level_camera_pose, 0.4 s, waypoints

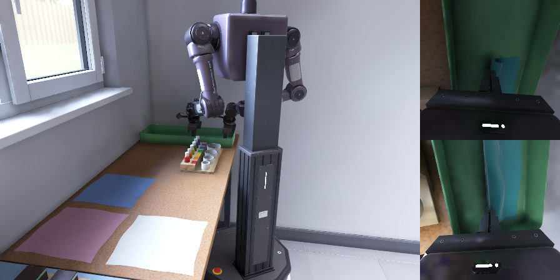R 90 572 1682, -15 92 36, 16 -34 93, 2. L -96 572 1715, -4 94 35, 16 -34 93, 2. Base. Camera 606, 0 33 95, 100 -1 0
R522643671485592536516466593002 L476643679496594535516466593002 B500500500

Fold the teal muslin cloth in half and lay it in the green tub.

R522645666485592536516466593003 L475645674496594535516466593002
